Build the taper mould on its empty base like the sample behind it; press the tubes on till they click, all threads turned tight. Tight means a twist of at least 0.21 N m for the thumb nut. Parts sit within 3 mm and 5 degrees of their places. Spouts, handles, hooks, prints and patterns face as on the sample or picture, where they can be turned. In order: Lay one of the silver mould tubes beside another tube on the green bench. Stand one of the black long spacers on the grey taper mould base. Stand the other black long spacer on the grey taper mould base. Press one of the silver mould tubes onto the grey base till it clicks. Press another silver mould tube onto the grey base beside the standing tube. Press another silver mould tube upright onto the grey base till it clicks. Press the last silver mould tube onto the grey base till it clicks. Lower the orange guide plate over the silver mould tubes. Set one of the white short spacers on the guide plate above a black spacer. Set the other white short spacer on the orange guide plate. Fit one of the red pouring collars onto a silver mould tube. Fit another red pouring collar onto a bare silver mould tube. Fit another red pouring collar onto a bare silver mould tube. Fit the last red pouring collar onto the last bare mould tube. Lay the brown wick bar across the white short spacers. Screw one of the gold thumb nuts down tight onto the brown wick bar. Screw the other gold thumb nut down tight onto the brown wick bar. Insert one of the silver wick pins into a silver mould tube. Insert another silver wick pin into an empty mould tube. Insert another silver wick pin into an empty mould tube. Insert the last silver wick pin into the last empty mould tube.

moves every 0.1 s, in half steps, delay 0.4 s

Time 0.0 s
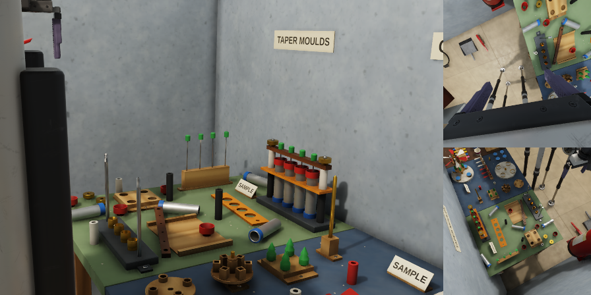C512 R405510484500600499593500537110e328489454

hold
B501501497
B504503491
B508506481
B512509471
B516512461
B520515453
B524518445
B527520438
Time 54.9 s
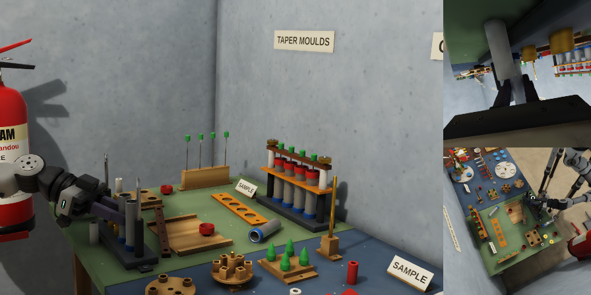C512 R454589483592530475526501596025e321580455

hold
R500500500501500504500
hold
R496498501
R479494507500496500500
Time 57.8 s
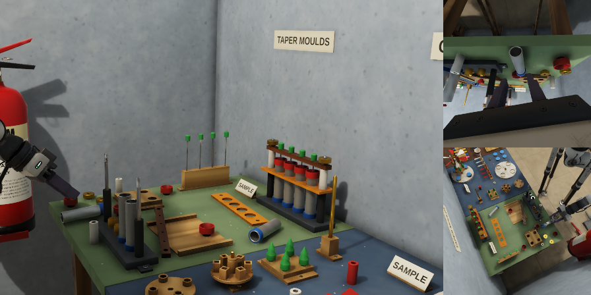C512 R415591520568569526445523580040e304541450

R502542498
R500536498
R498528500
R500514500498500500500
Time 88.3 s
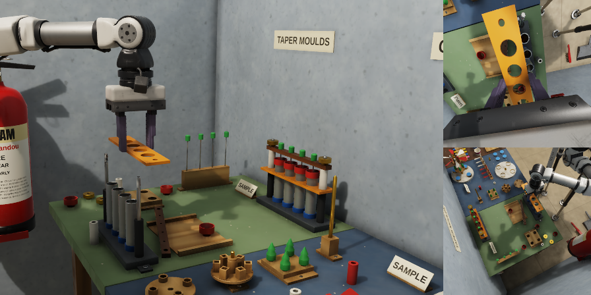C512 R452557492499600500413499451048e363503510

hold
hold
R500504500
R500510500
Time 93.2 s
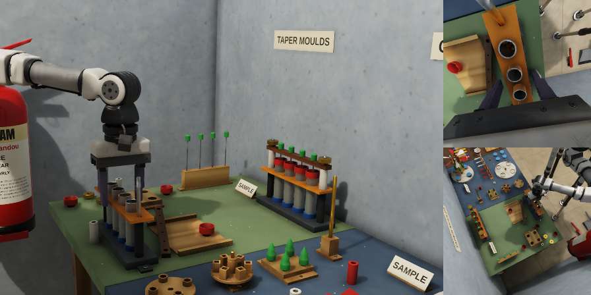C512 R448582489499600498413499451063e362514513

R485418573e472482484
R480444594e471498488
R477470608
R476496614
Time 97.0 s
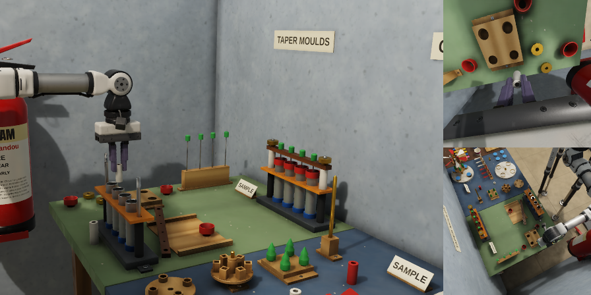C512 R432583564500600500413500451017e358523513

R508434402
R507440398e480472483
R507448392
R508454390
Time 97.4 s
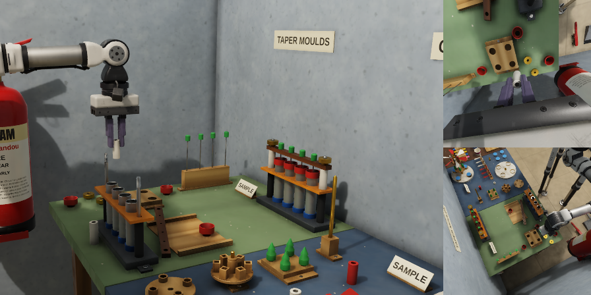C512 R433565549500600500413500451017e353513509

R509464396
R508476406
R505496426
R505510446
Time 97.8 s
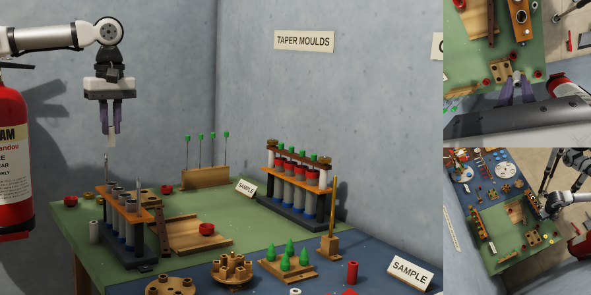C512 R435554528500600500413500451017e348507505

R504510470
hold
hold
hold
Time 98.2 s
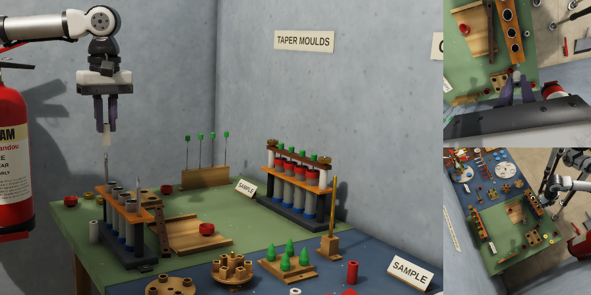C512 R436552512499600499413499451017e347504503

R500504500
R500508500
R500512500
R500512500
R500512500
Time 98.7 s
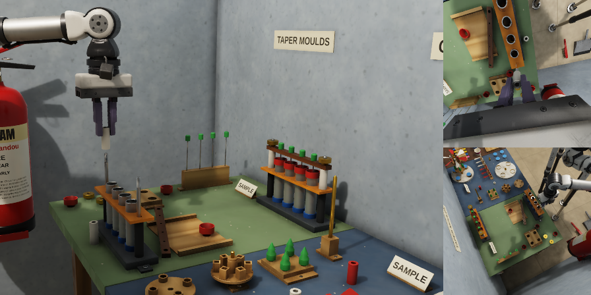C512 R436552511500600499413499451017e347504503

R500512500
R500512498
R500508498
R500504500
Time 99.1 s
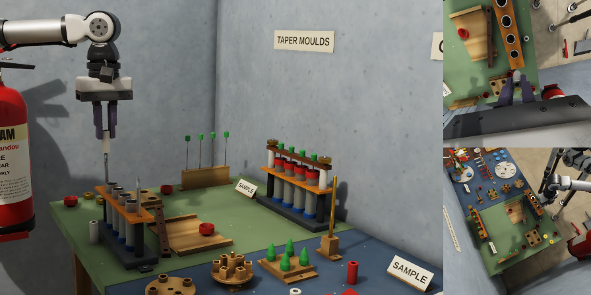C512 R436555511500600499413499451017e347505504

hold
hold
R502524500
R502550500
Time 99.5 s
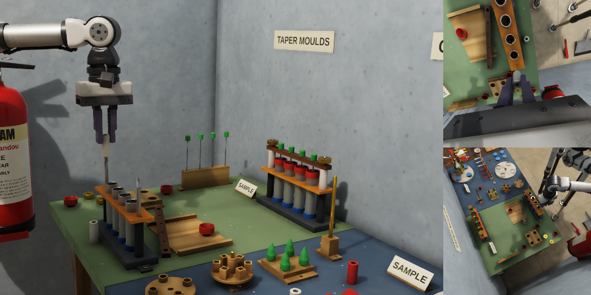C512 R436557511500600499413499451017e347506504

R500568500e495536507
R500568502e495538507
R500558500e495530505
R500542500e500520504
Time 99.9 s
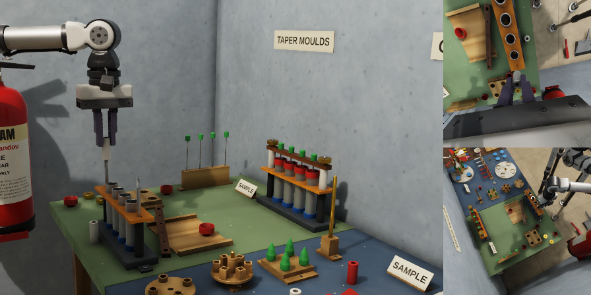C512 R436561511500600499413499451017e346508504

R500522500
R500508500
hold
hold
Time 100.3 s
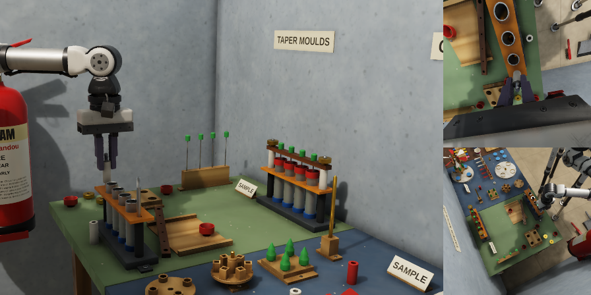C512 R436573511500600499413499451016e346514506

R500500500500500500516
hold
hold
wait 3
R500488500500502500500
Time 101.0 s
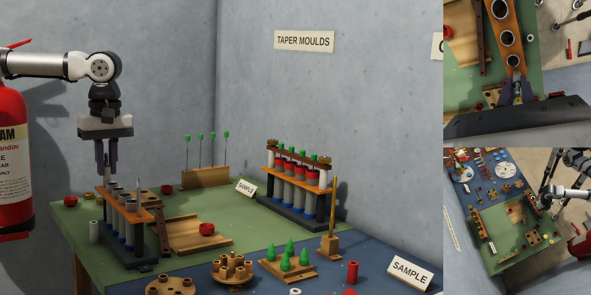C512 R436574511500600499413499451016e346515506

R500466498500506500500
R499450494500516500506
R498450486500528500500
R498454480500536500500
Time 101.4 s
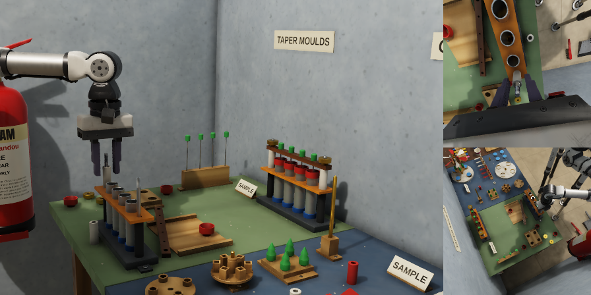C512 R436574511500600499413499451032e346514506

R497458475500540500500
R497460471500540500500
R496464465500540500500
R497470461500538500500
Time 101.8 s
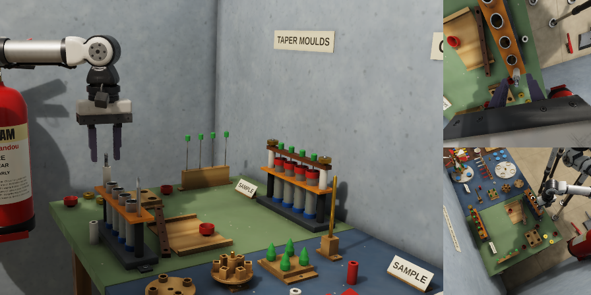C512 R436564508500600499406500467038e346511505

R493478457498538502500
R493494457498538502500e501516506
R495516461500540500500
R498532468500540500500
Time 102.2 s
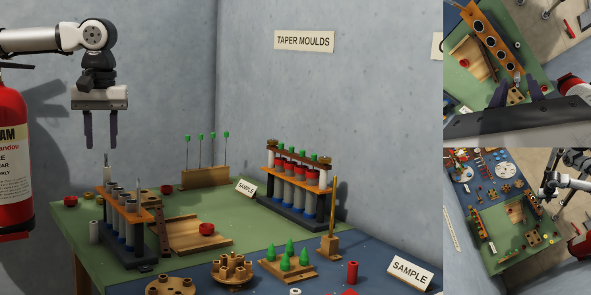C512 R435556502500600500400500494038e346509504

R497542475500540500500
R498546482498538500500
R498550488500538500500
R499550490500538500500
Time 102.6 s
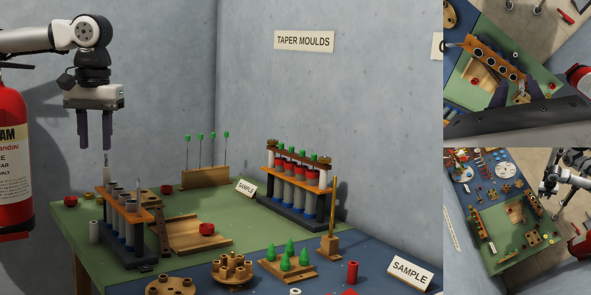C512 R434558494500600499402500522038e346513505

R499550492500540500500
R499548494500540500500
R499550496500540500500
R500550496500538500500
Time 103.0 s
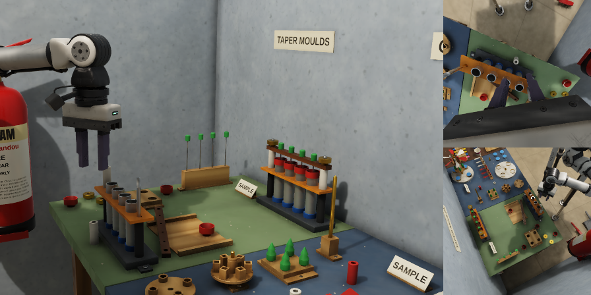C512 R434568490500600499412500548038e346520506

R500550498500538500500
R500548498500538500500
R500550498500540500500e494536499
R500538498500532500500
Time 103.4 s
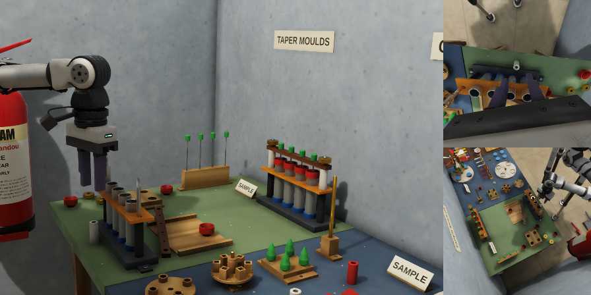C512 R434578489499600499429500570038e346527507

R500520500
hold
hold
hold
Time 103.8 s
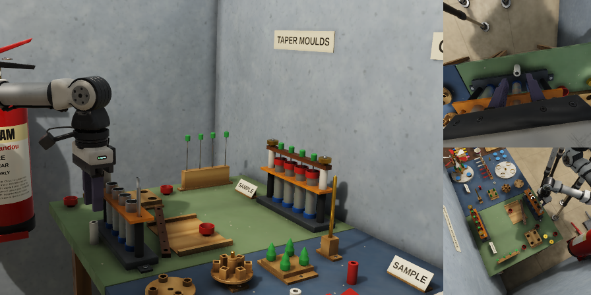C512 R434588489499600499450501586038e345534507

R500524500
R500546500500500500470
R500552500
R500540500
R498524500
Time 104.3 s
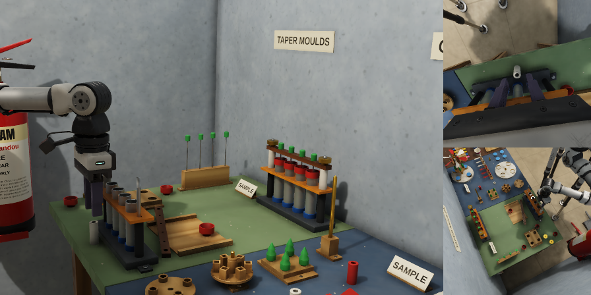C512 R434588489499600499451501587038e345534507

hold
hold
hold
hold
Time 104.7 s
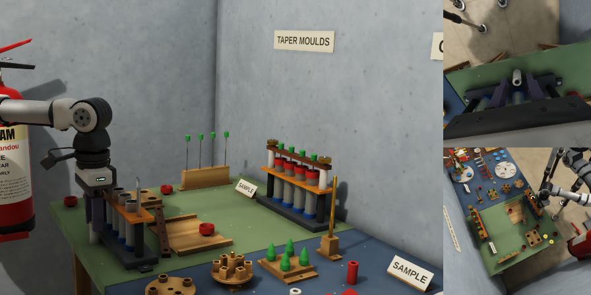C512 R434598489499600499451501587027e345538506

hold
R500472500
R502444500500502500500
R502424500500514500500
R502420498500526500500e507466505
R507420495500534500500
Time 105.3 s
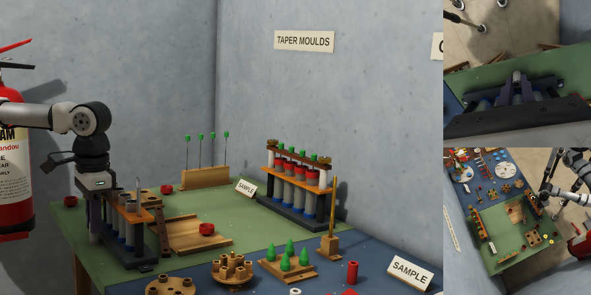C512 R433598489499600499451501587017e345538506

R509422491500538502500
R516426488500540502500e527454513
R522428483498540500500e531432508
R529432477498538500500e535434510
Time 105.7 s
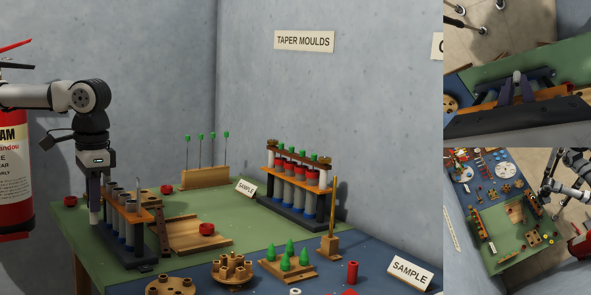C512 R434583489500600499462501592017e346530507

R534434472500538500500
R538440468500540500500
R543448465500540500500
R549456460500540500500e567448510
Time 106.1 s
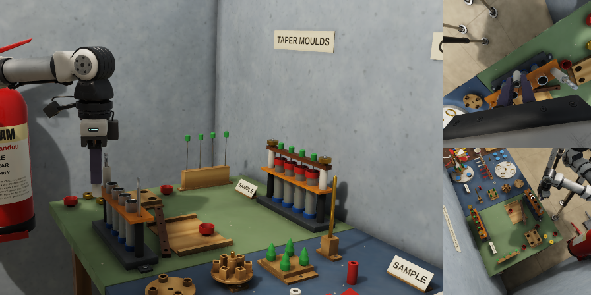C512 R438568486499600499488501599017e352518510

R554462456500538500500e570440505
R556472453500538500500e578454506
R556482453498538500500
R549500460498534500500
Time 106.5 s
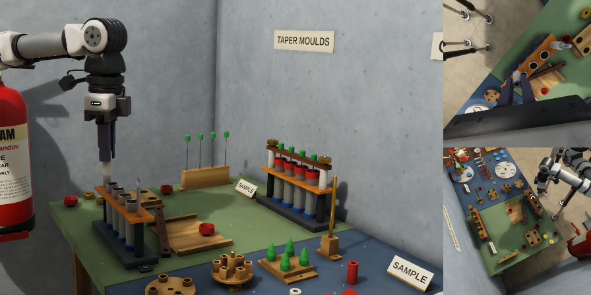C512 R446556479499600499516501599017e365510513

R538510470500528500500
R520512482500516500500
hold
hold
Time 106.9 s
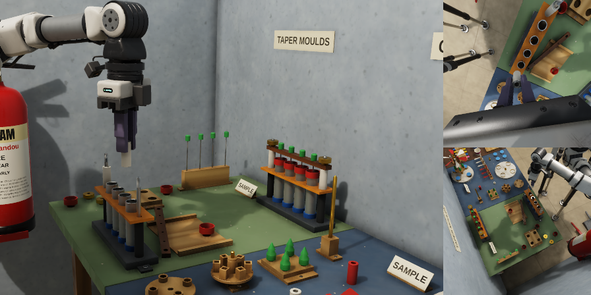C512 R457551470499600499542501591017e381504514

hold
hold
hold
R500504500
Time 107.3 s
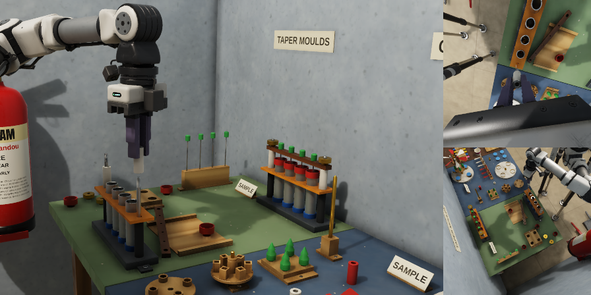C512 R461552467498600500551501586017e386504515

R500510500
R500512500
R500512502
R500512502
R500512500
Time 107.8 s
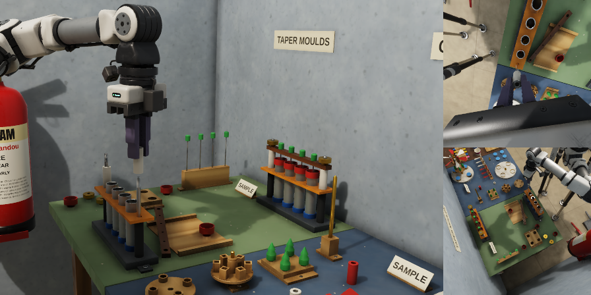C512 R461553467498600499550501586017e386505515

R500510498
R500506498
hold
hold
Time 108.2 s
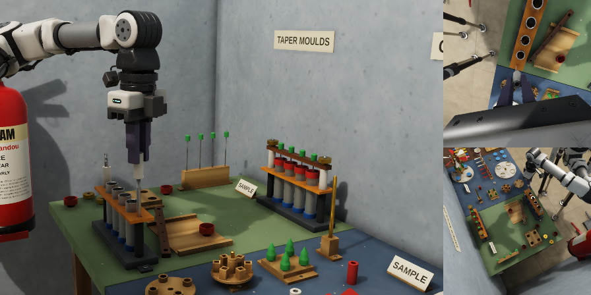C512 R461556467498600499550501586017e385506515

R500524500
R500550500
R500568502
R500570502
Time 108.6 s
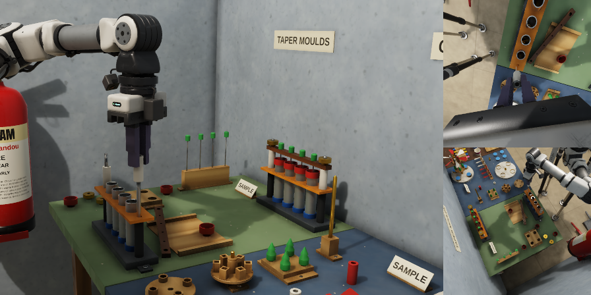C512 R461557467498600499550501586017e386506516

R500558500
R500542500
R500522500
hold
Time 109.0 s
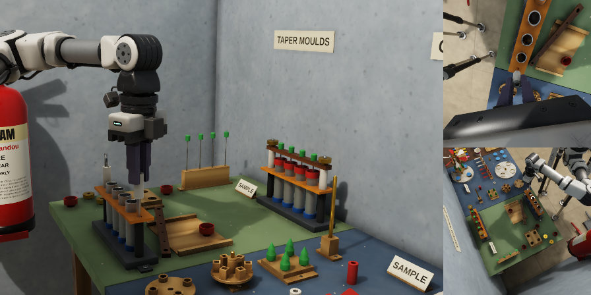C512 R460569467498600499551501586017e386511517

hold
R500500500500500500515
hold
hold
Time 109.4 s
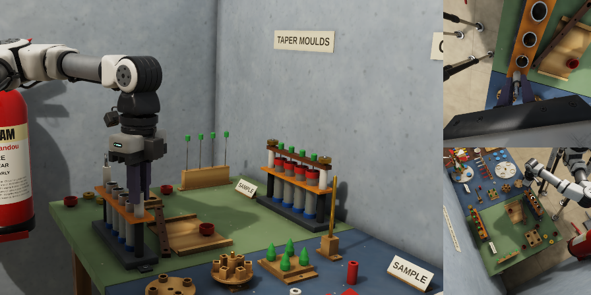C512 R460574467499600500551501586017e386514517

hold
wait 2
R500496500
R500472500
R502442502500500500522
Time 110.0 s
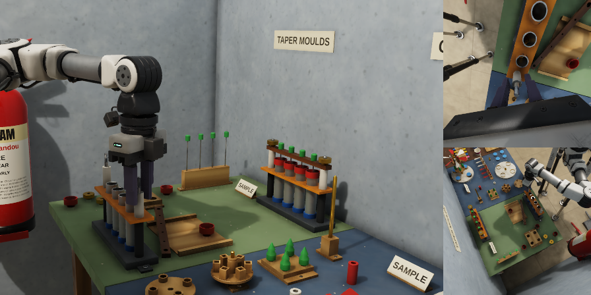C512 R460574467499600500551501586032e386514517

R507416507500502500500
R516410516500506500500
R539444541500508500500
R560490566500512500500e530516506
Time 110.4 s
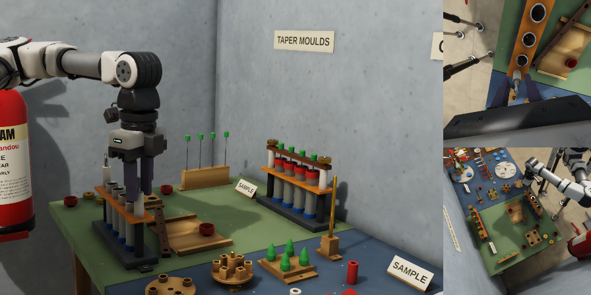C512 R461569467499600499550501586032e386511517

R571532579500512500500
R571552577500514500500
R566566573500514500500
R562574568500514498500
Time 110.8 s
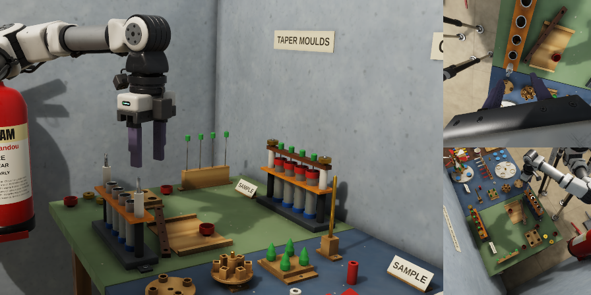C512 R468557475499600499555501584054e389508516

R559582564502512498500
R555586559502512498500
R546586548502512498500
R536582539500512498500
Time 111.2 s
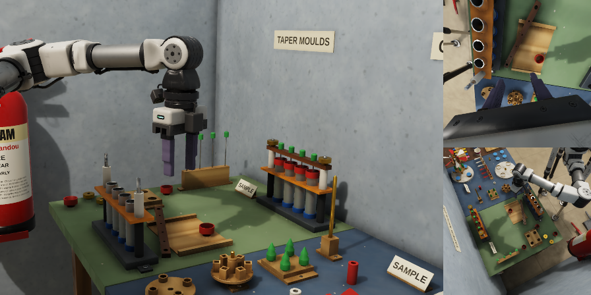C512 R481569490499600499563502578054e396516518

R523572525500510500500
R512558514500508500500
R505534505
hold
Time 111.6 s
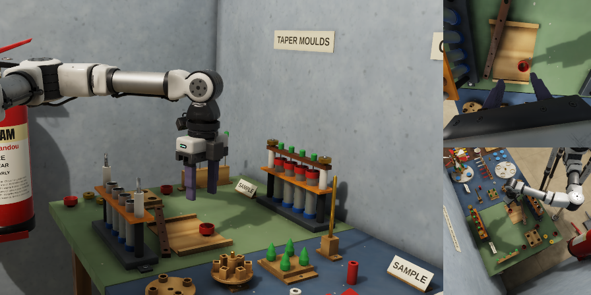C512 R490586500499600499569501572054e402525518

hold
hold
hold
R500522500
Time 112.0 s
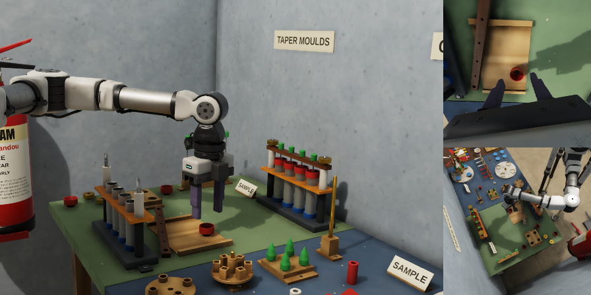C512 R492594502499600499572501570054e404529518

R500542498500500500468
R500548498
R500536500
R500520500
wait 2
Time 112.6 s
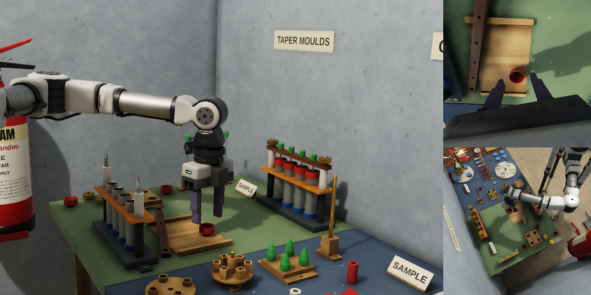C512 R492599502499600499572501570054e404532518

hold
hold
R498480500500502500500
R492452497500504500500
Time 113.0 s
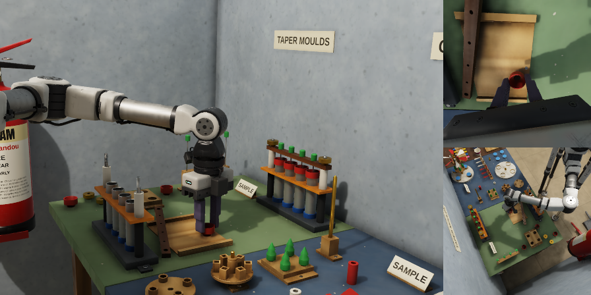C512 R492602502499600499572501570032e404533518

R477424491500508500500e475466503
R460418483500510500500e463468504
R442422477500512500500e445462503
R431430473500514500500e441466501
R421440468500514502500e432472500
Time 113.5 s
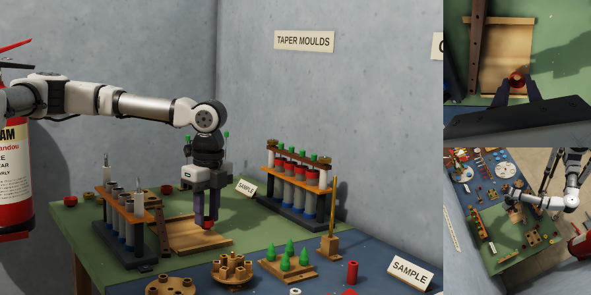C512 R490594501499600499573501568032e402529519

R416448465500514502500e430472495
R414456463500514502500e426474493
R412462463500512500500e421484490
R418472466498512500500
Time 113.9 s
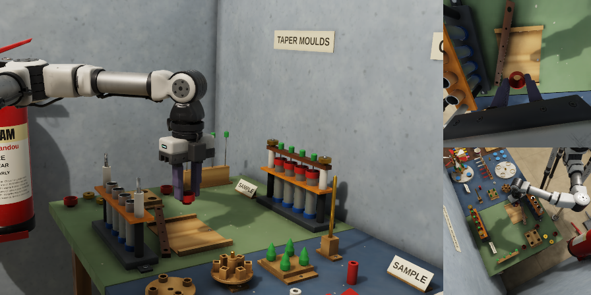C512 R477579495500600500579500561032e390522519

R427482471498510502500
R442496477500508502500
R458508483500506502500
R477510491
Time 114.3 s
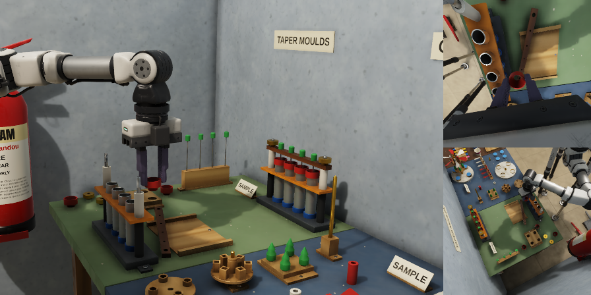C512 R460571488500600500585500553032e374519517

R492504497
hold
hold
hold
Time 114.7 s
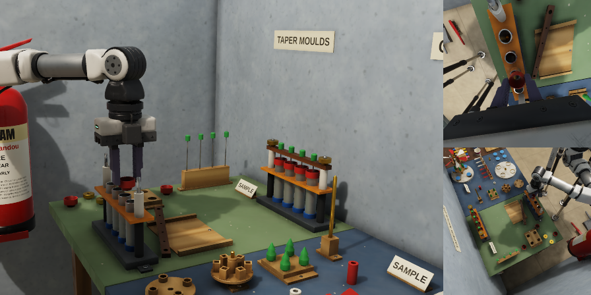C512 R451571484499600499587501550032e366519515

R500504500
R500508500
R500512500
R500512500
R500512500
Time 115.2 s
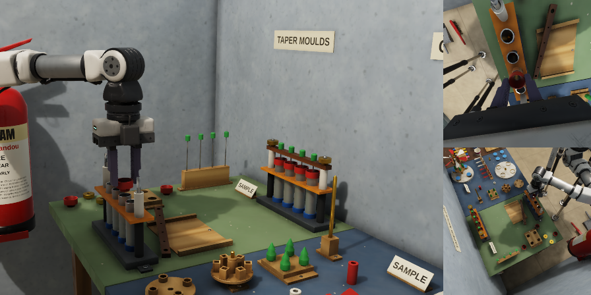C512 R451571484499600499587501550032e366519515

R500512500
R500512500
R500510500
hold
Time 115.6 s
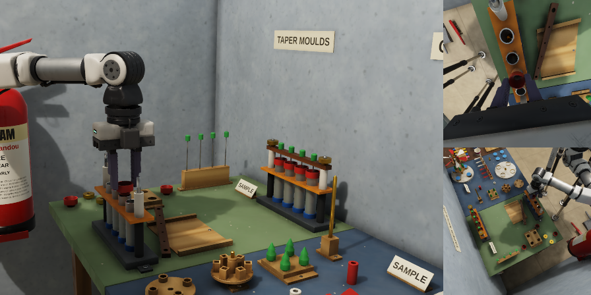C512 R451574484499600499587501550032e366520515

hold
R500502500500500500516
hold
hold
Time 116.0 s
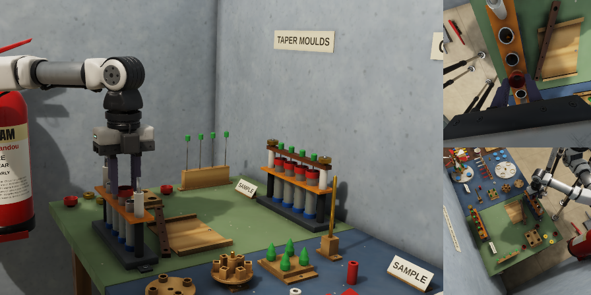C512 R451576484499600499587501550032e366521515

hold
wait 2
R500496500
R500472500
R500444504500500500506
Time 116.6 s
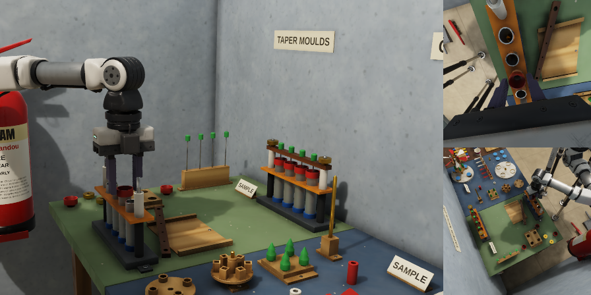C512 R451576484499600499587501550048e366521515

R495424526
R488418551
R481428574e462460479
R477442590e457456475
